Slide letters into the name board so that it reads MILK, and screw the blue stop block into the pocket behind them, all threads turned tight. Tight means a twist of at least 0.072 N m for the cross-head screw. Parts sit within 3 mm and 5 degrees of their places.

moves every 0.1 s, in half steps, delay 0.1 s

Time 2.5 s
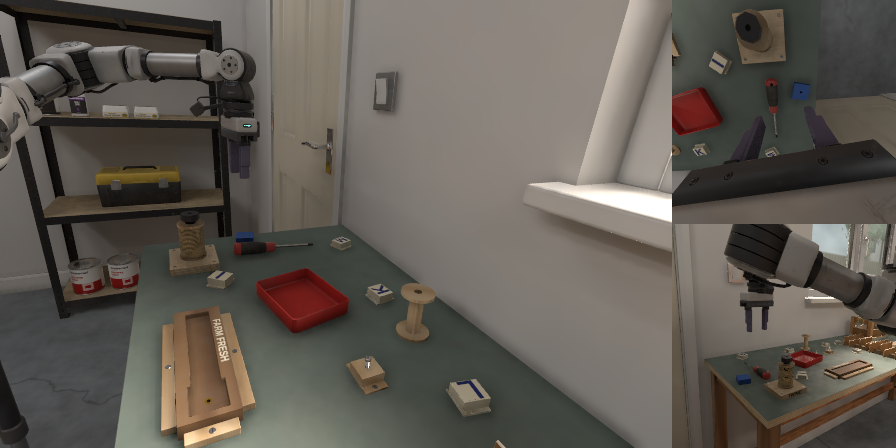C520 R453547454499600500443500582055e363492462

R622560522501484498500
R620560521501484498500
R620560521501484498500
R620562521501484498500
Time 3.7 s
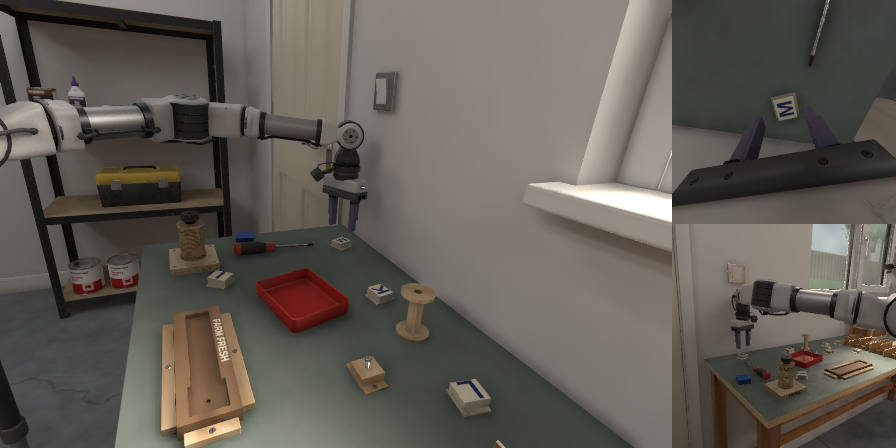C520 R510577464500600500426500568055e421513448

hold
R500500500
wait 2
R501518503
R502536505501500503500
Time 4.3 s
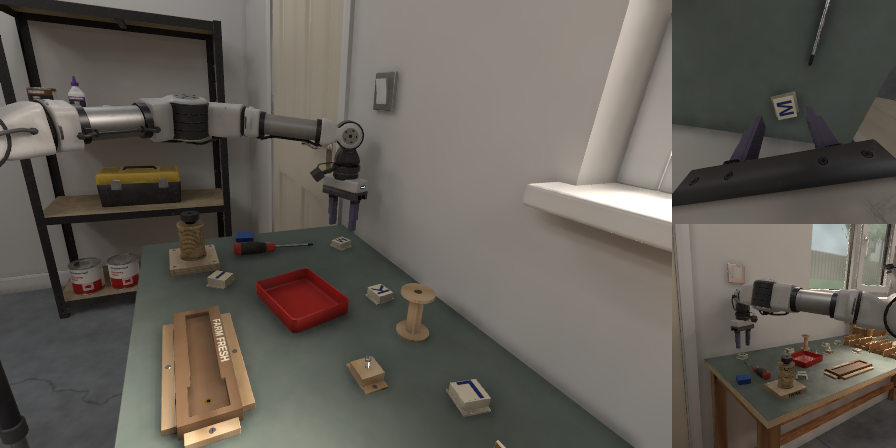C520 R510578464501600500426500568055e421514448

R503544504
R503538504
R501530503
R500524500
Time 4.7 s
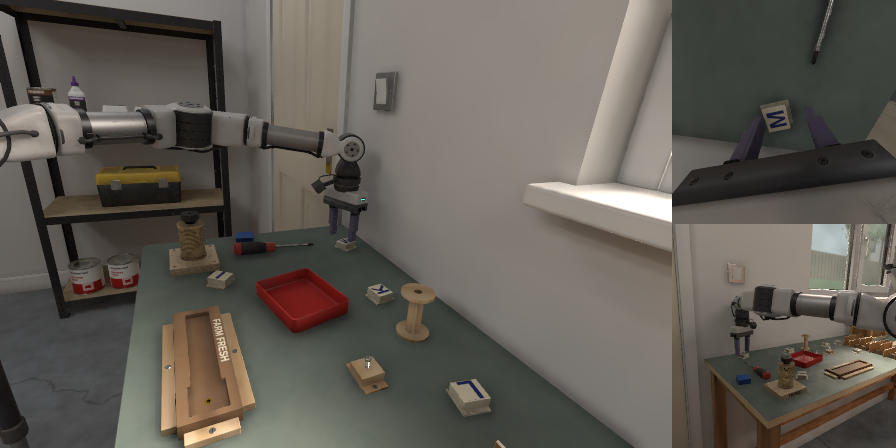C520 R510586465499600500426499568055e423518447

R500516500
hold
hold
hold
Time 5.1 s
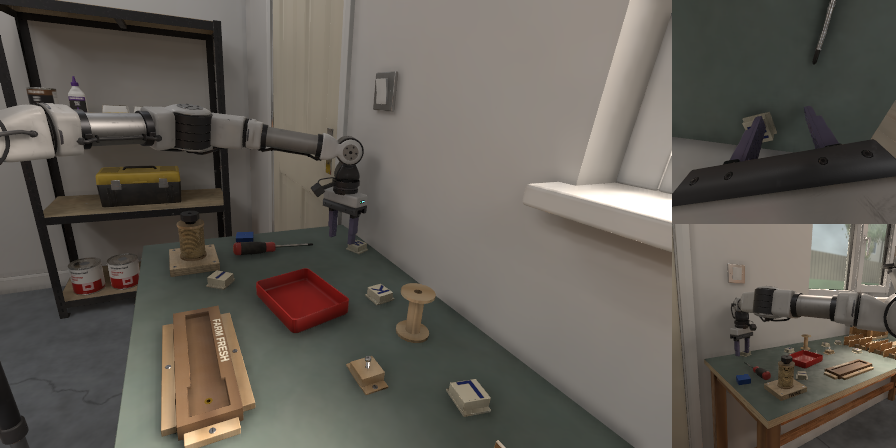C520 R510586465500600500426500568055e422518447

hold
R499494497
R501478494502500501500
R510468490508500493500
R522470489516500486500
